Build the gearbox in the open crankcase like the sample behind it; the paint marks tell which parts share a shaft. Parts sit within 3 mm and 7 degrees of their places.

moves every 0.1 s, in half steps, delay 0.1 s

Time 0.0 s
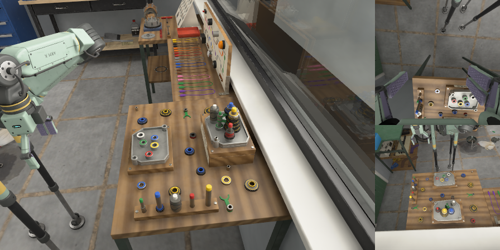C540 R402617370500600500484500599120e417576457

hold
B504499500
B516496500
B531492500
B544489499
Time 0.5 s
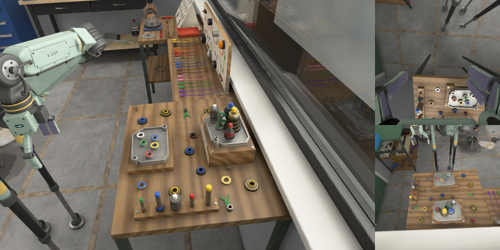C540 R408617370501600500484500599120e424576456

B552487499
B556486499
B554487500
B546489500
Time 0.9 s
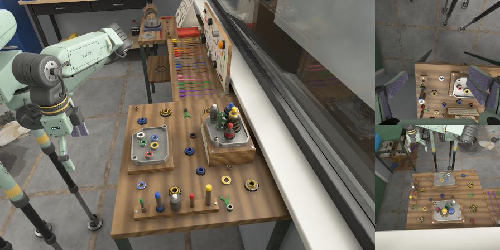C540 R433617367500600500485500599120e448576454

B534491499
B521494499
hold
hold
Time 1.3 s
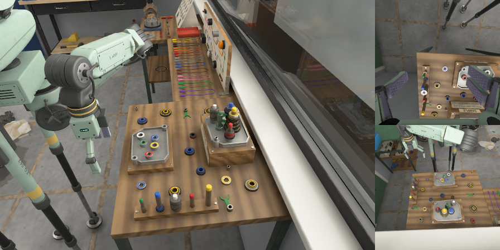C540 R444617366500600500485500599120e459576453

hold
hold
hold
hold
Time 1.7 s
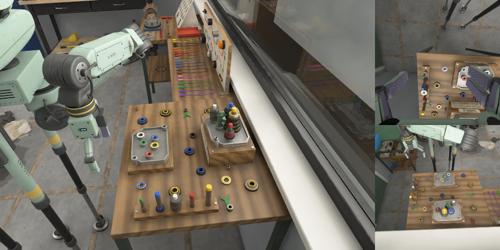C540 R442617366500600500485500599120e458576453

hold
R523506498
R551512496500498500480
R577518492
R595524492500496500460
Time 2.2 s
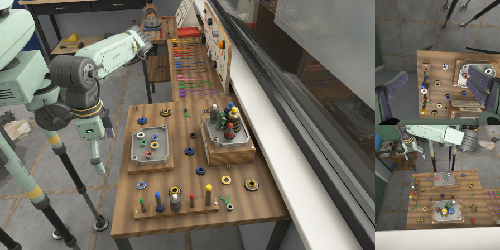C540 R450619365500600500484500599118e460579452

R604526492500496500460
R608526492501496498460
R606526491499496497460
R607526489499496497460
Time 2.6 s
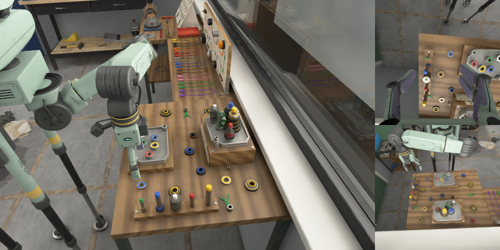C540 R472624363499600501481499598086e464585450

R611526491499496497460
R612528489499496497460
R609530490499496497466
R602528491
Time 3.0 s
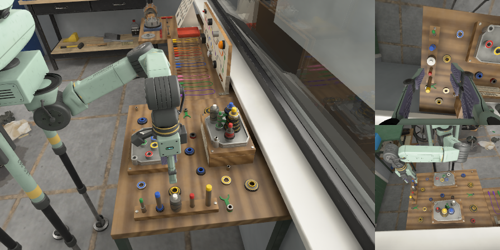C540 R496630361499600500478500598049e468590443

R590528492499496497500
R574528493
R551526496
R531522495
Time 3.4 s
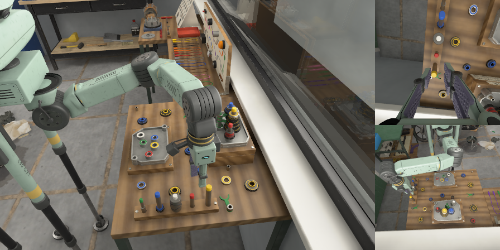C540 R514637359499600500476500597029e471595436

R514512498
hold
hold
hold
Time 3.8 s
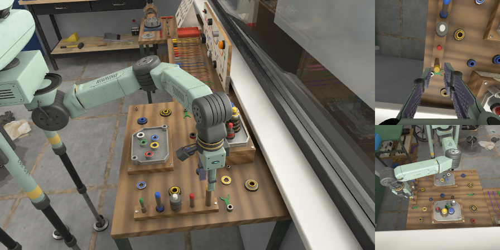C540 R517639359500600500477500597029e472595435

hold
hold
R501518498
R502534496
R501540498
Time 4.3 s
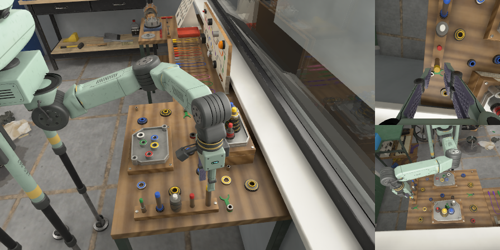C540 R517641358500600500477500597029e472597435

R500536500
R500522500
R500510500500500500480
hold
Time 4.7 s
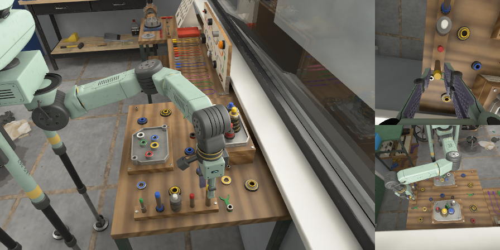C540 R517648358500600500476500597029e473600436

R500502500
R500502500
hold
hold
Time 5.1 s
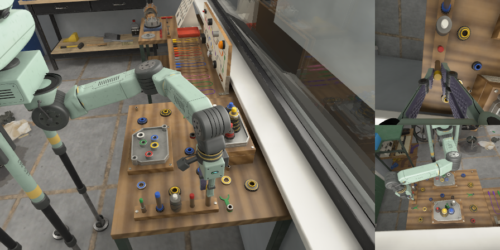C540 R517648358500600500476500597015e473600436

R500492500
R500480500
R500470500
R499464502
